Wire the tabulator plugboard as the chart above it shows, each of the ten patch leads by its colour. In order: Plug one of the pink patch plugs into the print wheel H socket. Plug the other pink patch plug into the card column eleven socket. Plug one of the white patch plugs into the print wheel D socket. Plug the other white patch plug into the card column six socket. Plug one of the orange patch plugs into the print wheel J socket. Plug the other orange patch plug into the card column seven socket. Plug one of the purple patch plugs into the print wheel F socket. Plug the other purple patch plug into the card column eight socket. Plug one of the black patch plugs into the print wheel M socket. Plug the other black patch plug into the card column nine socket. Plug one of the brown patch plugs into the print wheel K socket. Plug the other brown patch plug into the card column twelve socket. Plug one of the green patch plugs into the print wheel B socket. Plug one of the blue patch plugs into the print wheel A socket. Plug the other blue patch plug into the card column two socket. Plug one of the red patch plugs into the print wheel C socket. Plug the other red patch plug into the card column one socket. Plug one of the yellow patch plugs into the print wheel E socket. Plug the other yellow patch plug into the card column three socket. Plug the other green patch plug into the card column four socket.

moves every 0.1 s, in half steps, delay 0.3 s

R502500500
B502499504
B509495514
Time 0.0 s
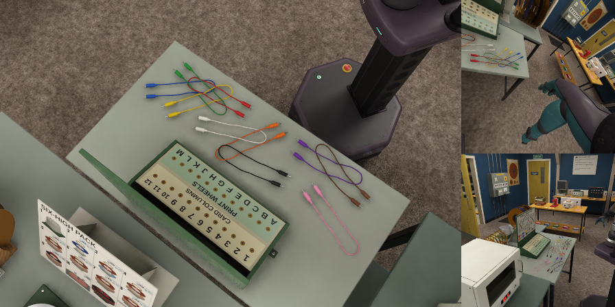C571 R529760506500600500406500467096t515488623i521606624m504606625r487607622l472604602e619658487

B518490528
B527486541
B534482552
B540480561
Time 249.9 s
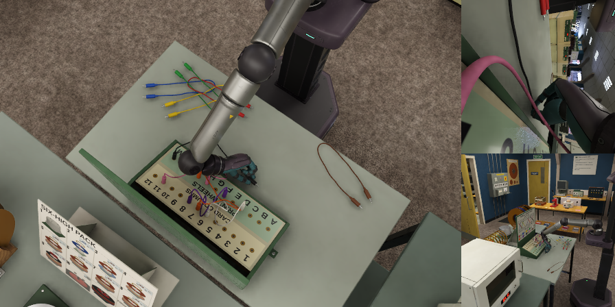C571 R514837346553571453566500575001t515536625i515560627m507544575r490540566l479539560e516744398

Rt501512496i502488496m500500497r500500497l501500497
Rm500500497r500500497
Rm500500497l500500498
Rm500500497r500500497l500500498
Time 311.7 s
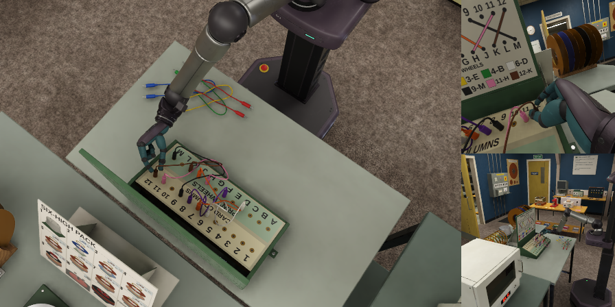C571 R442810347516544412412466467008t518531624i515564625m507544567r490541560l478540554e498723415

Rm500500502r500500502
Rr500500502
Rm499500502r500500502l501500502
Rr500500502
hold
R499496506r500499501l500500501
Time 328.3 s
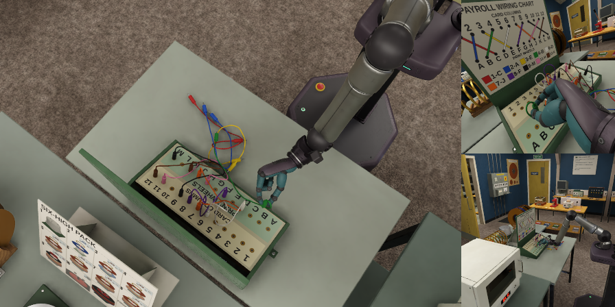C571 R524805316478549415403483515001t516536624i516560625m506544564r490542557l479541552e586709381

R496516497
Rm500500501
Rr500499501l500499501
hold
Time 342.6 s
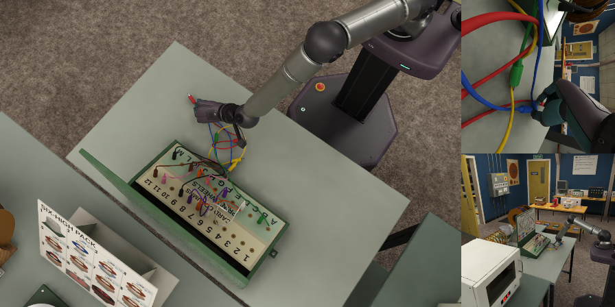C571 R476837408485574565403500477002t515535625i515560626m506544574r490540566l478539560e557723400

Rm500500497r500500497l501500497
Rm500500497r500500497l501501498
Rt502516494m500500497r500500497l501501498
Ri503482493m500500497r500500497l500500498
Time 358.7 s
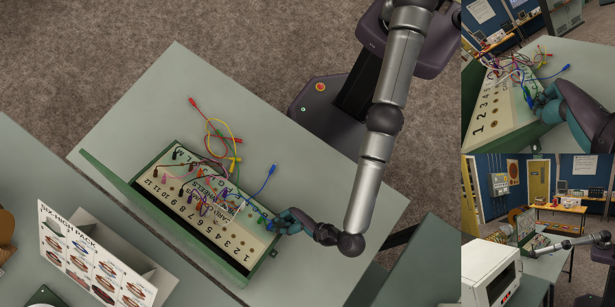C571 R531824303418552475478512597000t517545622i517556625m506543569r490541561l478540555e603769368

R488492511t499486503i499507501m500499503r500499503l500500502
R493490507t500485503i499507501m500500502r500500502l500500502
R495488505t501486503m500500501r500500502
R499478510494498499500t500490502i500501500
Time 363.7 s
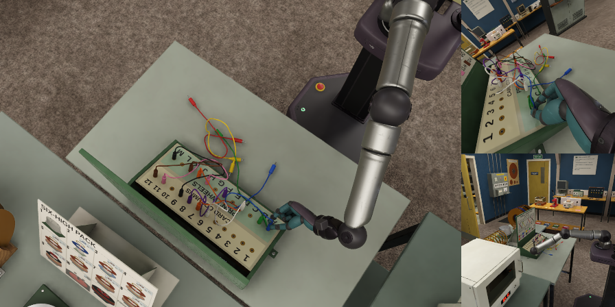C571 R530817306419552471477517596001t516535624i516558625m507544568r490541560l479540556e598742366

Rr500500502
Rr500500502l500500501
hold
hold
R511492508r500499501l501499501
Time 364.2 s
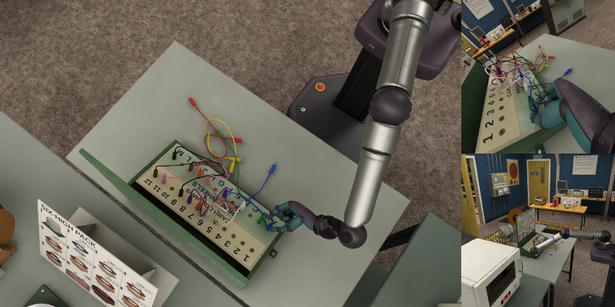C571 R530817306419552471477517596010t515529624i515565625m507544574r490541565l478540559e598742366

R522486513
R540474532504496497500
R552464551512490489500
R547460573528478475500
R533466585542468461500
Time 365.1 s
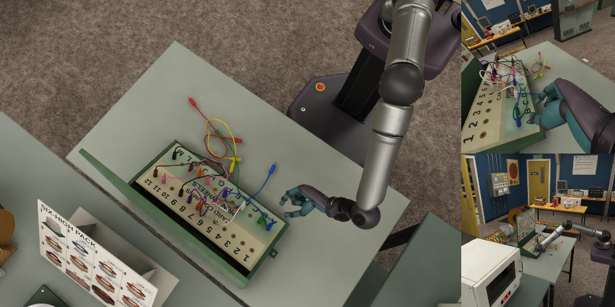C571 R540811320435571472463504593010t515529624i515565625m507544574r490540566l479539560e595716373

R472524591549440448500e435452566
R465538592547440450500e429472563
R461554592541442453500e428492557
R460566585536448458500
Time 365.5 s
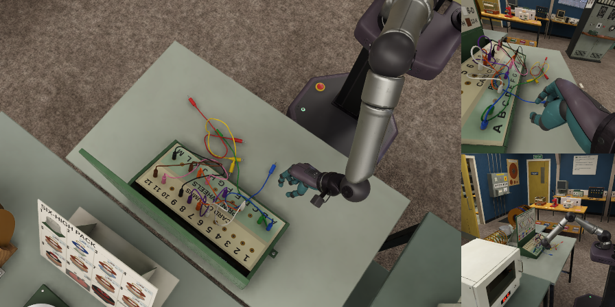C571 R539813334468593482435493576010t515529624i515565625m507544574r490540566l479539560e586703383

R466576570524460469500
R475576553515474480500
R485562534507486491500
R493544519
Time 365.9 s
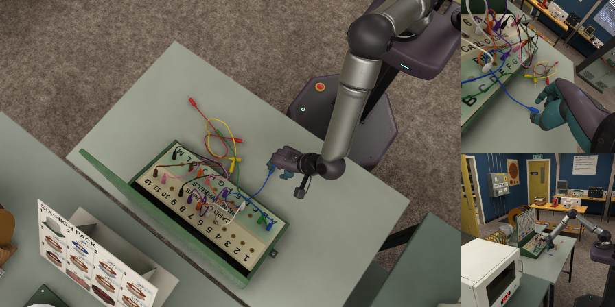C571 R534824349495600497415498552010t515529624i515565625m507544574r490540566l479539560e574703392

R499526510
R499510504500500500500
hold
R500500502
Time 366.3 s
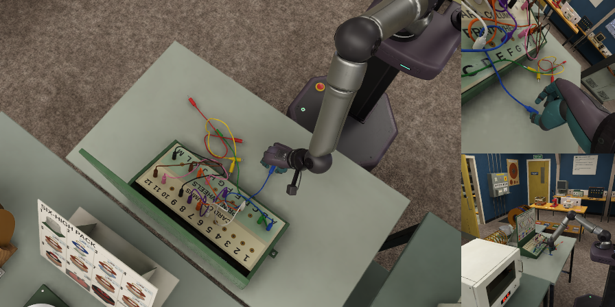C571 R532832353500600500412500547010t515529624i515565625m507544574r490540566l479539560e571708392

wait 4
R502500500
hold
hold
hold
R500498502
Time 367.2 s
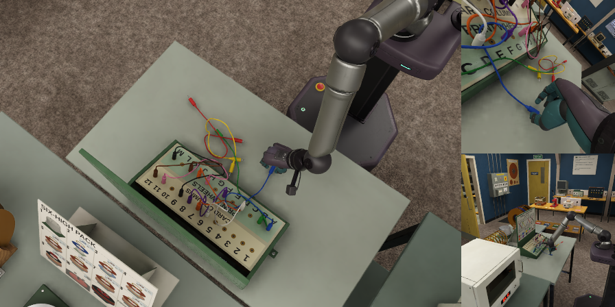C571 R532833353500600500412500547010t515529624i515565625m507544574r490540566l479539560e571709391

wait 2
R500510502502500498500
R500520502
R500524502502502498500
R500520502
hold
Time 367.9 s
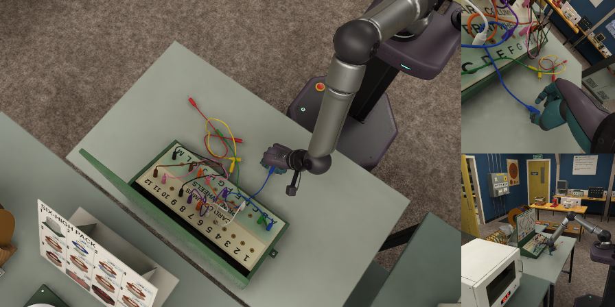C571 R532834353500600501412500547010t515529624i515565625m507544574r490540566l479539560e570710391

hold
hold
Rt500504500i500497500
hold
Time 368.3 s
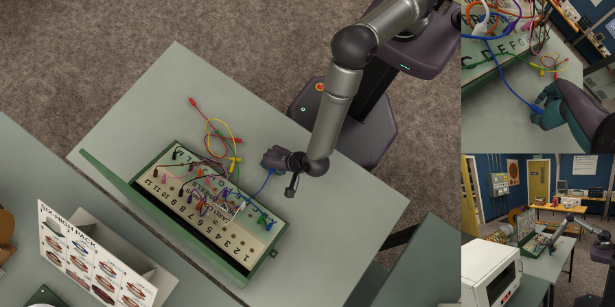C571 R532837353501600501412500547010t515529624i515565625m507544574r490540566l479539560e570712390

Rt500504500i500496500
Rt500503500i500495500
Rt500503500
Rt500503500i501494500
Rt500503500i501494500
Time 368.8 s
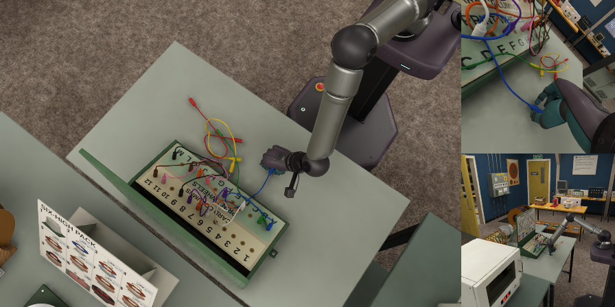C571 R532837353500600501412500548005t515533624i515563625m507544574r490540566l479539560e570712390

Rt500499500i501493499
Rt500504499i501493498
Rt501511496i502488495m500500497r500500497l500500498
Rt502517494i503485494l501500497
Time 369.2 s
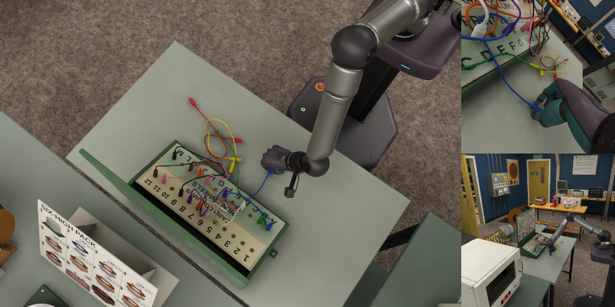C571 R532837353500600501412500548002t515535624i516560627m507544574r490540566l479539560e570712390

Rm500500497r500500497
Rm500500497r500500497l501501497
Rm500500497r500500497
Rm500500497r500500497l500500498
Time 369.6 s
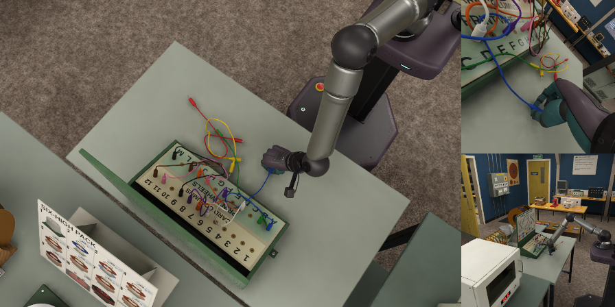C571 R532837353500600501412500548000t515536624i516558625m507544571r490540563l479539557e570712390

Rm500500497r500500497l500500498
hold
Rm500500497r500501498l500501498
R500500502
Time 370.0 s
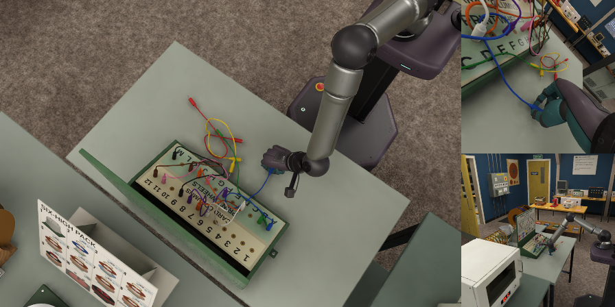C571 R532837353500600501412500548000t515536624i517558626m507544567r490540559l479539554e570712390

R502490502498498500500
R502476502498498502500m500501498r500501499l500501499
R501448506498498502500
R500422512498494502500
R499402524498478500500t503515495r499501499l500501499
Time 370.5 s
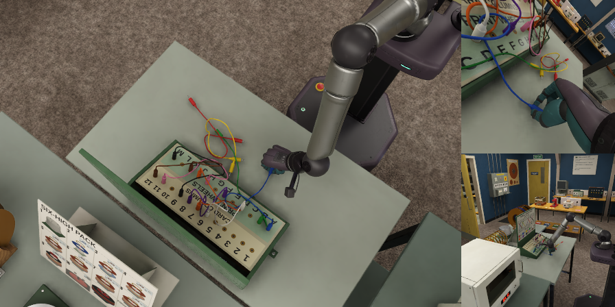C571 R532836353500600501412500547000t515536624i517558626m507544564r490541558l479541552e570711391

R499398536500458500500
R498416544500438500500
R500444548500426500500
R499476550500420500500
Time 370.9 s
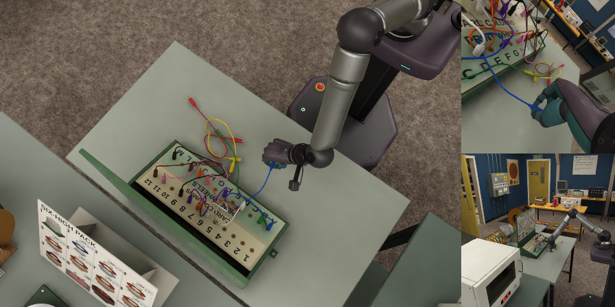C571 R532822356500600500407500538000t516536624i517558626m507545563r490542556l478542551e572698398

R501504551500418500500
R503534551502422500500
R505560549502432498500
R507578539500450498500
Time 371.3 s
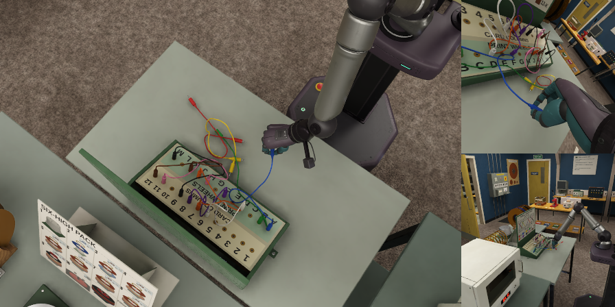C571 R531815363499600500400499495000t516536624i517558626m507545563r490542556l478542551e574687408

R504584527498468498500
R504578517498484500500
R503564508
R501546504
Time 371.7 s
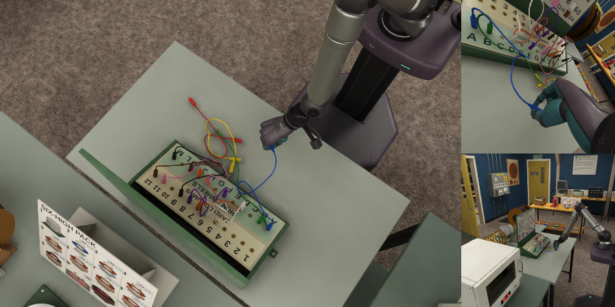C571 R532827370500600501407500464000t516536624i517558626m507545563r490542556l478542551e565693413

R499530504
R500516502
Rt502512496i501489496r500501499
Rt501504499i500496499r500501500
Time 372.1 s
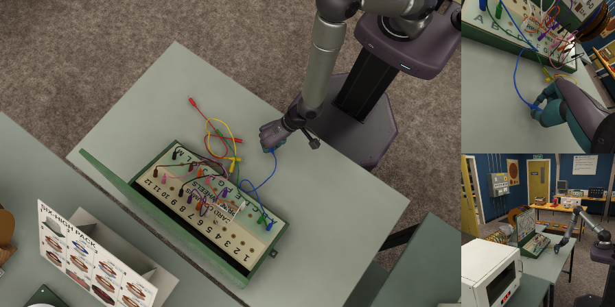C571 R532836371500600500408500461000t516536624i517558626m507545563r490542556l478542551e559701413

Rt500499500i500501500r500499500
Rt500497500i500503500r500499500
Rt500495500i500505500
Rt500494500i499506500m500498503r500500503l500498503
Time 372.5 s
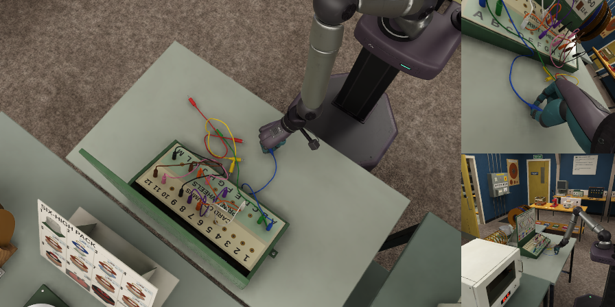C571 R532837371500600500408500461002t516535624i516559626m507545563r490542556l478542551e559702413

Rt500496500i499506499m500497505r500499504l500499503
Ri498505499m500499507r500499507l501498506
R500498502i499502500l501500503
R500484502t499500500i499499500m500500503r500500504l500500503
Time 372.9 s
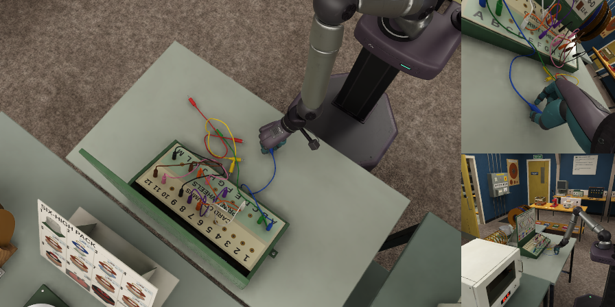C571 R532837371500600500408500461009t516529624i516565625m507543566r490541559l478541553e559702413

R502470502m500500502r500500502l500500502
R502472502i500498500m499500502r500500502
R502482502m499500502r500500502
Rm500500502l501500501
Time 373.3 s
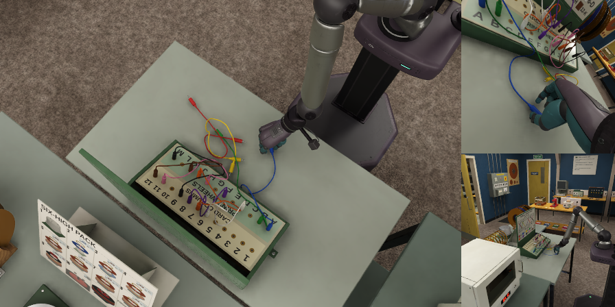C571 R532835371500600500408500461010t515529624i515566625m507543571r490540564l478540557e560700413

hold
Rm500501502l500499501
Rl500499501
R502498500502500502500e501502496
R502498500507502509500e509502481
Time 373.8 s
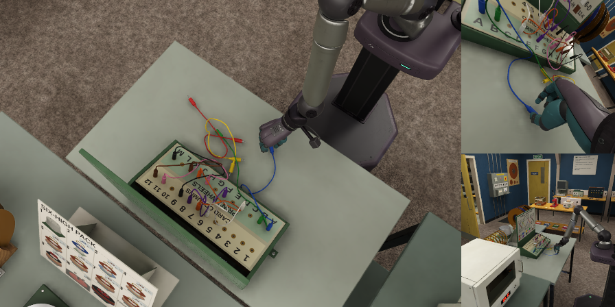C571 R532833371500600500408500461010t515529624i515565625m506543574r490540566l478539559e561698414

R504500497516504516500
R507500495529508528500
R507500491546512534500
R508502489563518539500e586540370
R508502487576522532500e574562383
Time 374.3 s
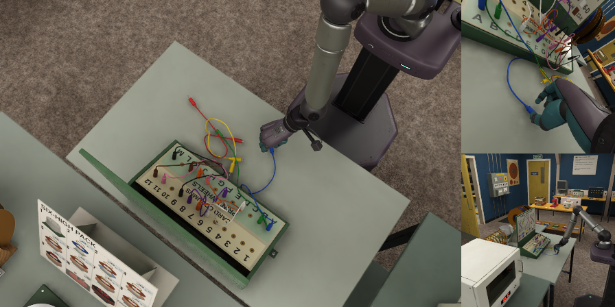C571 R532833371493599507407496463010t515529624i515565625m506543574r490540566l479539560e564699407

R510504489582526523500
R509506491577526510500
R509508495568524501500
R506508497553520497500
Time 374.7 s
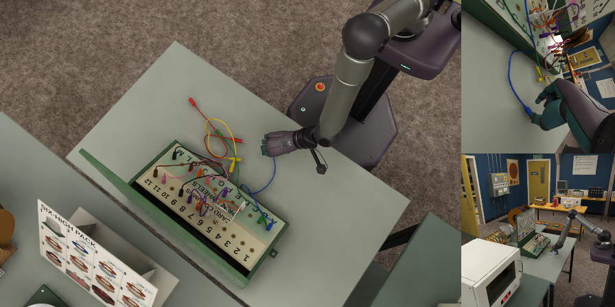C571 R532833370477586545405490470010t515529624i515565625m506543574r490540566l479539560e576707388

R504506499537514495500
R502502500521510497500
R500500500510504497500
hold
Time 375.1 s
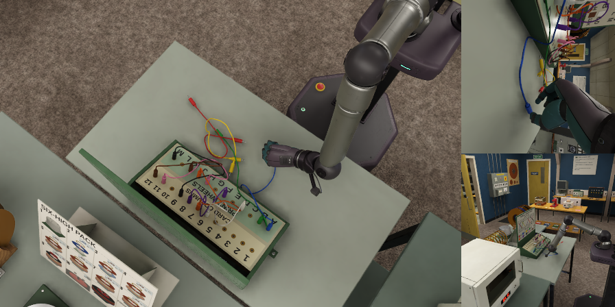C571 R533833370484567573402498480010t515529624i515565625m506543574r490540566l479539560e578719381

hold
hold
hold
R499510504
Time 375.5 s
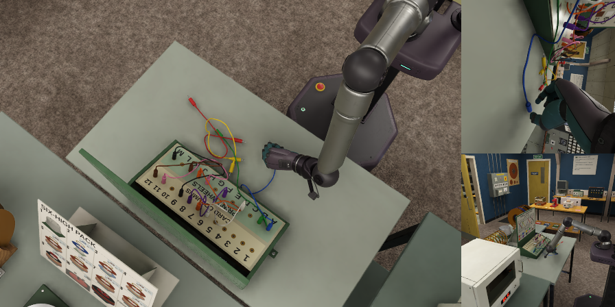C571 R533833370486563576402500482010t515529624i515565625m506543574r490540566l479539560e578721380

R499520504
R499524504
R500520502
hold
R500506502
